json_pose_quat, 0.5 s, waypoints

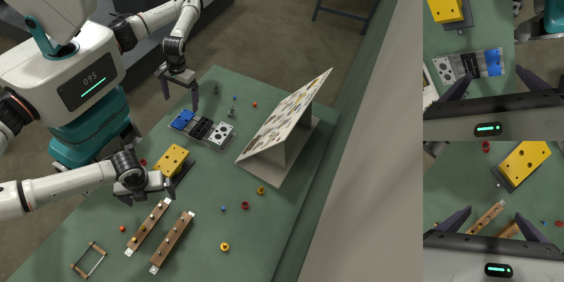R 433 -134 91, -4 14 -99, 78 62 6, 128. L 280 250 120, 0 0 -100, -100 -1 0, 128. Base. Camera 781 -351 882, -31 52 -80, 86 52 1
{"right": {"position": [0.433, -0.134, 0.091], "rotation": [0.048, -0.429, -0.900, -0.057], "gripper": 0.128}, "left": {"position": [0.280, 0.250, 0.120], "rotation": [0.002, -0.710, 0.704, 0.001], "gripper": 0.128}, "base": [0.000, 0.000, 0.000]}

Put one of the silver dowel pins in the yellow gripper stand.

{"right": {"position": [0.446, -0.167, 0.090], "rotation": [0.000, -0.383, -0.924, -0.001]}}
